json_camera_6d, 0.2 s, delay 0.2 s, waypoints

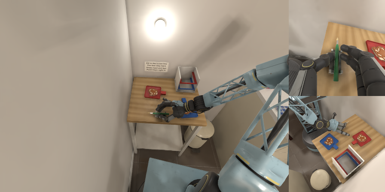R 117 121 911, -79 27 54, 5 -86 51, 18, tips 0 -23 176, 30 19 178, 0 19 178, -30 124 157. Camera 810, 0 -64 -77
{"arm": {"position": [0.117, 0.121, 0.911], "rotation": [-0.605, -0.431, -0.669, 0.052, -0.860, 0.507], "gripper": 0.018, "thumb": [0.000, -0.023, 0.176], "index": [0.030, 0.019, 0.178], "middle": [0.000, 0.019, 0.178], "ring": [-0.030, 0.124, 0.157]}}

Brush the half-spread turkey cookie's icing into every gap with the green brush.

{"arm": {"position": [0.117, 0.123, 0.914], "rotation": [-0.608, -0.431, -0.667, 0.054, -0.861, 0.506], "gripper": 0.011, "thumb": [0.000, -0.018, 0.175], "index": [0.030, 0.016, 0.177], "middle": [0.000, 0.016, 0.177], "ring": [-0.030, 0.124, 0.157]}}
